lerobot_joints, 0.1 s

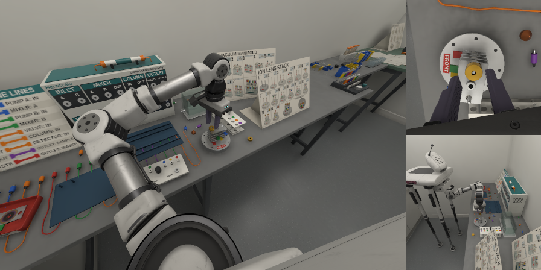R joints -32 100 72 108 75 103 162, 656 -175 133, 0 0 -100, 87 49 0, 33. Torso joints 612. Base. Camera 248 -21 505, 67 -18 -71, -26 -96 0
{"j1.pos": -32.4, "j2.pos": 99.7, "j3.pos": 72.3, "j4.pos": 108.2, "j5.pos": 74.9, "j6.pos": 103.3, "j7.pos": 161.6, "grip.pos": 30, "t1.pos": 612.0, "forward.pos": 0.0, "left.pos": 0.0, "turn_left.pos": 0.0}

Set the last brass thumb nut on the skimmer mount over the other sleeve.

{"j1.pos": -27.8, "j2.pos": 101.3, "j3.pos": 72.3, "j4.pos": 105.5, "j5.pos": 73.9, "j6.pos": 103.4, "j7.pos": 159.2, "grip.pos": 30, "t1.pos": 612.0, "forward.pos": 0.0, "left.pos": 0.0, "turn_left.pos": 0.0}
